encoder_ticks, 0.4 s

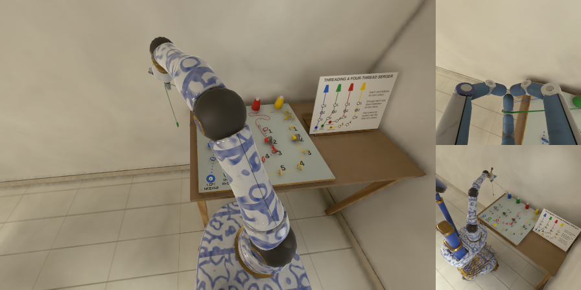R joints -34 32 -12 64 0 38 129, 708 303 1066, 69 23 -69, -7 -93 -37, 8, tips 0 -12 132, 10 6 132, -10 6 133. Torso joints 412. Base. Head -6 51. Camera 15 143 1430, 62 -7 -78, -11 -99 0
1657,2417,1910,2779,2051,2478,3518,8,0,-12,132,10,6,132,-10,6,133,412,0,0,2048,1974,2633

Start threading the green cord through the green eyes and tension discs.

1660,2422,1910,2700,2055,2550,3516,8,0,-12,132,10,6,132,-10,6,133,412,0,0,2048,1975,2633
